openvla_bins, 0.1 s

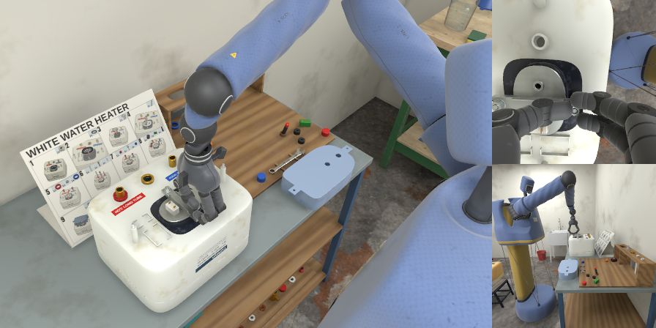R -115 111 1128, -7 71 70, 71 53 -46, 0, tips 0 -13 159, 15 5 158, -15 14 161. Base. Camera 1113, 7 -71 -70

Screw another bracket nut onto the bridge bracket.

129 128 127 126 155 154 0 128 128 128 128 128 128 128 128 128 128 128 128
